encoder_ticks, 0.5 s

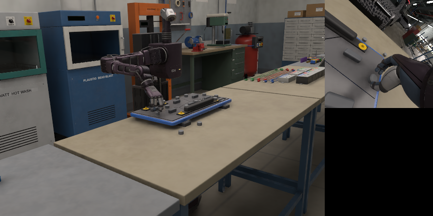R joints 99 105 -104 109 75 -50 19, 377 -484 72, 0 0 -100, 98 -18 0, 27, tips 13 19 104, 20 59 105, 6 59 106, -8 34 55, -18 33 50. Torso joints 628. Base. Camera 1349 -1557 468, -63 73 -26, 76 65 -3
3178,3242,861,3287,2896,1476,2263,27,13,19,104,20,59,105,6,59,106,-8,34,55,-18,33,50,628,0,0,2048

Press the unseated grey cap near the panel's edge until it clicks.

3179,3244,872,3289,2901,1463,2260,8,13,28,104,20,47,106,6,47,106,-8,34,56,-17,33,49,628,0,0,2048
